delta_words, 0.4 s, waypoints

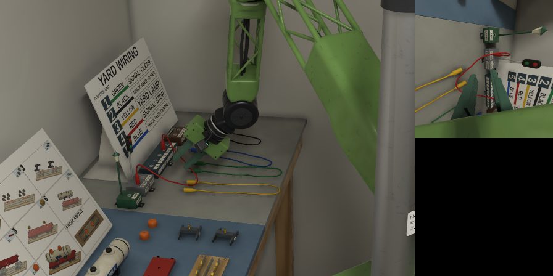R -130 852 1613, -69 71 16, -72 -70 0, 27. Base. Camera 945, -3 44 90, 100 7 0

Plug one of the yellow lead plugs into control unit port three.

R right 24 down 27 away 1 tipaway 24 ccw 30 tipright 11 B500500500
